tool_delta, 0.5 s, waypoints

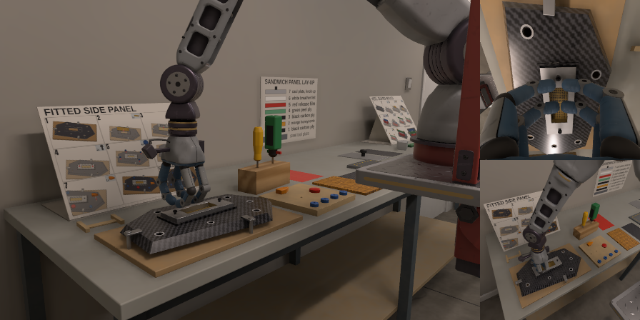R -122 243 784, -3 100 0, -70 -2 71, 8, tips 18 -13 131, 18 11 131, -18 8 130, -18 -9 129. Camera 311, 0 18 98, 100 0 0

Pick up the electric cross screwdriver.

R419528444501500497536t500482501i500520500m500522501r500478501
